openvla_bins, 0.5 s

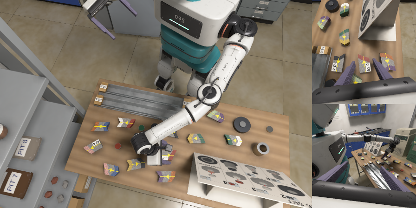R -138 -338 886, 73 67 13, -67 74 -4, 128. L 53 233 962, 42 35 84, 0 92 -39, 68. Base. Camera 1032, -2 -39 -92

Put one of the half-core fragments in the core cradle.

128 128 128 128 128 128 255 128 135 142 126 126 129 135 128 128 128
